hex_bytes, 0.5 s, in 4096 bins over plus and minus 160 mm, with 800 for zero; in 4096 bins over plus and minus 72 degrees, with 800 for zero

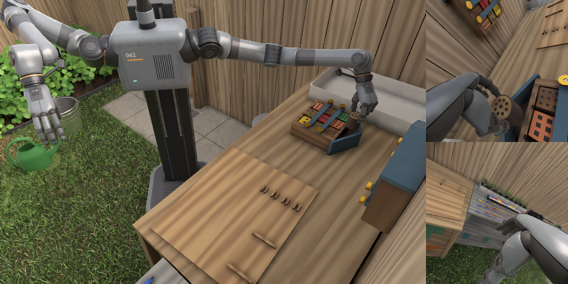R -519 592 728, 1 100 0, 37 -1 -93, 96, tips 17 -13 122, 29 106 123, 6 107 125, -18 107 121. L 552 800 979, 0 100 0, -18 0 98, 30, tips 16 -14 124, 26 -75 125, 6 -45 63, -14 -43 56. Base. Camera 946, -4 68 73, 100 5 0

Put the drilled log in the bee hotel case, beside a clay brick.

8008008008008008000008008008008008008008008008008008008007FE7D585A7F68127E4D83800800800800800800800800800800800800800800800
